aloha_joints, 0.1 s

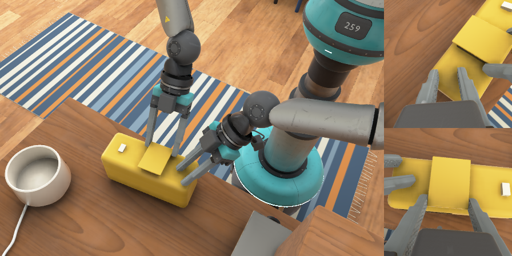R joints -57 122 25 119 48 -33 74, 443 -254 130, 53 9 -85, 16 -99 0, 56. L joints 83 4 -106 86 -132 47 -119, 474 -175 125, 48 -42 -77, -66 -75 0, 26. Torso joints 220. Camera 757 -14 767, -51 -27 -82, -51 86 4
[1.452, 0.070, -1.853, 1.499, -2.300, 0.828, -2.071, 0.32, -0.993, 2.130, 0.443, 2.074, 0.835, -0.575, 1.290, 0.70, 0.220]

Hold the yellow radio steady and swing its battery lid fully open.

[1.431, 0.054, -1.873, 1.461, -2.269, 0.817, -2.097, 0.32, -0.971, 2.140, 0.433, 2.071, 0.868, -0.570, 1.272, 0.57, 0.220]
